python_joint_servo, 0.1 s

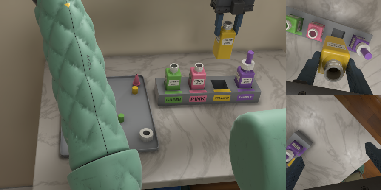R joints 118 46 -96 98 -69 101 -107, 760 -239 281, 0 0 -100, -34 -94 0, 110. L joints 126 28 -110 95 121 -86 77, 763 41 252, 0 1 -100, 28 -96 -1, 45. Torso joints 504. Camera -261 214 829, 77 5 -64, 10 -99 4
right.servo_j([2.061, 0.802, -1.683, 1.715, -1.208, 1.757, -1.863])
right.gripper.move(0.110)
left.servo_j([2.195, 0.483, -1.919, 1.662, 2.104, -1.502, 1.341])
left.gripper.move(0.045)
torso.move(0.504)

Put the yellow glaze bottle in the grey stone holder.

right.servo_j([2.062, 0.800, -1.683, 1.714, -1.208, 1.758, -1.862])
left.servo_j([2.141, 0.465, -1.938, 1.685, 2.060, -1.434, 1.327])
left.gripper.move(0.042)
